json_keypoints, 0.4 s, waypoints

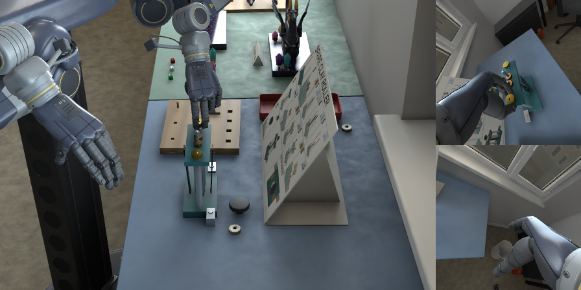R 361 -471 386, 0 0 -100, 100 0 0, 96, tips 15 -12 123, 21 106 124, 4 106 125, -13 107 122, -28 104 102. L 307 16 183, 0 1 -100, -63 78 1, 18, tips 17 -31 124, 24 -63 125, 6 -63 125, -10 -41 58, -21 -40 53. Base. Camera 1014 -1256 1100, -38 73 -56, 90 44 -3
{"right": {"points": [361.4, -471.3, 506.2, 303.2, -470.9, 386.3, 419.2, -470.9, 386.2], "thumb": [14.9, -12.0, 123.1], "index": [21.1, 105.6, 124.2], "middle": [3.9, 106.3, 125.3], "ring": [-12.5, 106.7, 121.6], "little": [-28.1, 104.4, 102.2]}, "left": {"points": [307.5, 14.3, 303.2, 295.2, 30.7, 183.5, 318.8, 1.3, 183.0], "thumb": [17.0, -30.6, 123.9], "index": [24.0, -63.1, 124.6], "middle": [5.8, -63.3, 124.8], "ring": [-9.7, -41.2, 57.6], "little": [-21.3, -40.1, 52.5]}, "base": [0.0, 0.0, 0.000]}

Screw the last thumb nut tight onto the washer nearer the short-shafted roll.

{"right": {"points": [361.8, -471.2, 506.2, 303.5, -470.9, 386.4, 419.5, -470.9, 386.1]}, "left": {"points": [309.3, 15.6, 303.7, 307.8, 27.1, 183.7, 309.8, 4.2, 183.7], "thumb": [14.0, -45.2, 118.9], "index": [22.8, -56.8, 122.6], "middle": [5.7, -56.9, 122.5], "ring": [-10.7, -42.4, 55.7], "little": [-21.3, -41.1, 51.0]}}
